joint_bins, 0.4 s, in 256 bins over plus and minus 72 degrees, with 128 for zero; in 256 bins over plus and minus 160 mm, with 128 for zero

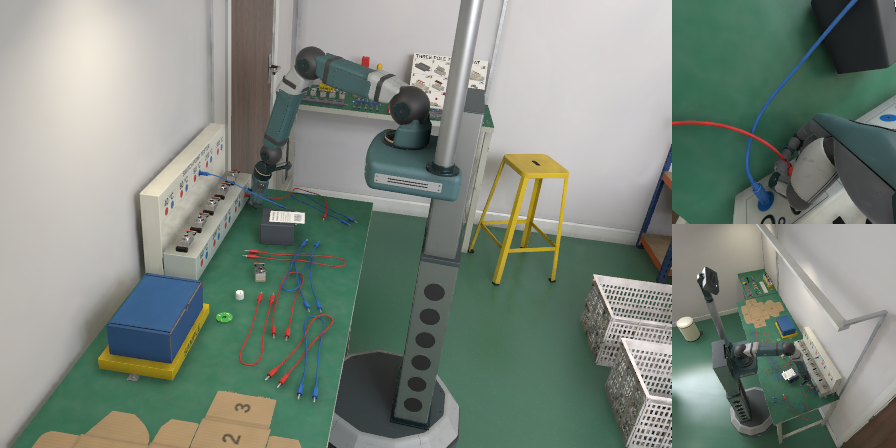R joints 19 74 89 -5 -131, 589 -219 829, 49 -64 -59, -6 65 -75, 0, tips 19 36 105, 20 48 106, 6 45 63. Torso joints 830. Base. Camera -48 1718 1824, 15 -87 -47, -97 -21 8

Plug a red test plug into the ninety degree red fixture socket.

128 128 128 128 128 13 126 108 137 124 154 137 128 128 134 128 128 128 128
